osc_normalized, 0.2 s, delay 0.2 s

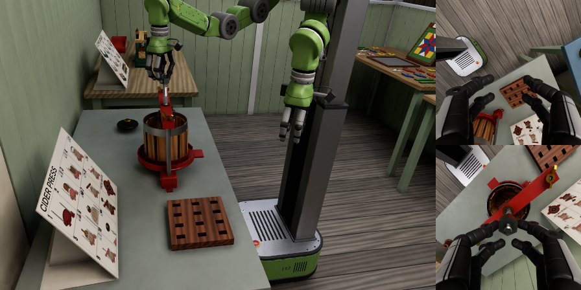R 598 105 380, 0 0 -100, 62 79 0, 27, tips 18 -21 147, 18 21 146, -18 13 144, -18 -14 144. L 259 534 356, 0 0 -100, 54 84 0, 49, tips 19 33 147, 18 -32 147, -18 -33 147, -18 33 147. Base. Camera 648 1308 765, -20 -85 -48, -98 20 6

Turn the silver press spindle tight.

[-0.041, -0.011, 0.004, 0.001, -0.003, -0.650, 0.81, -0.002, 0.027, -0.012, 0.000, -0.042, -0.012, 0.000, -0.043, -0.013, 0.000, 0.038, -0.016, 0.000, 0.000, 0.000, 0.000, 0.000, 0.000, 0.21, 0.000, 0.000, 0.000, 0.000, 0.000, 0.000, 0.000, 0.000, 0.000, 0.000, 0.000, 0.000, 0.000, 0.000, 0.000]
